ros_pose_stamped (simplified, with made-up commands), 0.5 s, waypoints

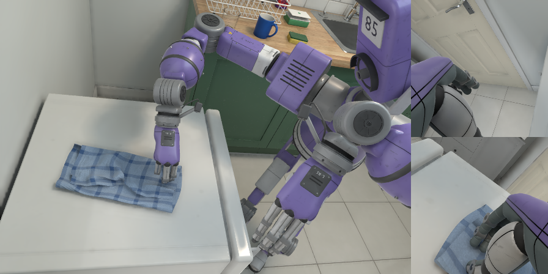R 480 -316 868, 3 3 -100, 72 69 5, 19, tips 15 30 125, 23 63 126, 6 64 125, -10 40 66. L 531 -34 1069, 0 0 -100, -100 0 0, 96, tips 15 12 123, 21 -106 124, 4 -106 125, -13 -107 122. Camera 872 -68 1510, -64 -29 -71, -59 77 23
right_pose: {position: {x: 0.4803, y: -0.3165, z: 0.8675}, orientation: {x: 0.393, y: 0.919, z: 0.022, w: 0.009}}
right_gripper: {position: 0.0186}
right_thumb: {thumb_x: 0.0149, thumb_y: 0.0298, thumb_z: 0.1246}
right_index: {index_x: 0.0235, index_y: 0.0631, index_z: 0.1257}
right_middle: {middle_x: 0.0064, middle_y: 0.0637, middle_z: 0.1254}
right_ring: {ring_x: -0.0100, ring_y: 0.0402, ring_z: 0.0664}
left_pose: {position: {x: 0.5307, y: -0.0339, z: 1.0690}, orientation: {x: 0.707, y: -0.707, z: 0.000, w: 0.000}}
left_gripper: {position: 0.0960}
left_thumb: {thumb_x: 0.0150, thumb_y: 0.0120, thumb_z: 0.1231}
left_index: {index_x: 0.0211, index_y: -0.1057, index_z: 0.1242}
left_middle: {middle_x: 0.0040, middle_y: -0.1062, middle_z: 0.1253}
left_ring: {ring_x: -0.0126, ring_y: -0.1069, ring_z: 0.1215}

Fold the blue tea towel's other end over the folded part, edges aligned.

right_pose: {position: {x: 0.4866, y: -0.3106, z: 0.8660}, orientation: {x: 0.393, y: 0.919, z: 0.022, w: 0.009}}
right_gripper: {position: 0.0397}
right_thumb: {thumb_x: 0.0147, thumb_y: 0.0169, thumb_z: 0.1233}
right_index: {index_x: 0.0235, index_y: 0.0722, index_z: 0.1257}
right_middle: {middle_x: 0.0064, middle_y: 0.0722, middle_z: 0.1254}
right_ring: {ring_x: -0.0100, ring_y: 0.0402, ring_z: 0.0666}
left_pose: {position: {x: 0.5308, y: -0.0342, z: 1.0689}, orientation: {x: 0.708, y: -0.707, z: 0.000, w: 0.000}}
